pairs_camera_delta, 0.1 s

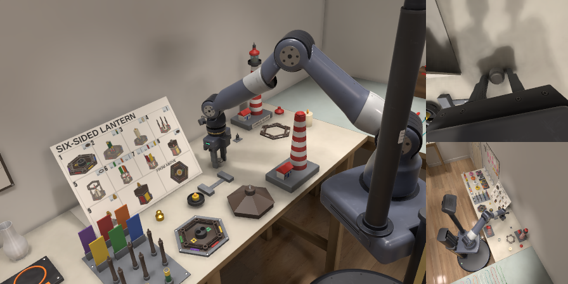R 24 71 1340, 9 85 51, 56 -47 68, 44. Base. Camera 772, -8 -85 -52

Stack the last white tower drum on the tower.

position x=+0 y=+0 z=+0 grip=-22 | base forward=+0 left=+0 turn_left=+0.0
